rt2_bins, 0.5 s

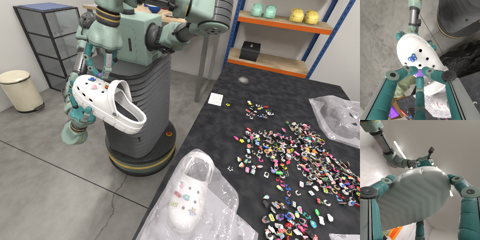R 465 127 231, -17 48 86, 87 -33 35, 117, tips 0 -64 148, 58 34 148, -59 34 148. L 449 178 323, 15 -25 -96, -98 6 -17, 11, tips 0 13 146, 12 -7 147, -12 -7 145. Camera 847 579 583, -73 -24 -64, -36 93 7

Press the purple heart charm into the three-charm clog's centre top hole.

0 128 128 128 128 128 128 72 128 128 128 128 128 128 128 128 128 129 126 120 126 127 128 255 128 128 128 128 128 128 127 128 129
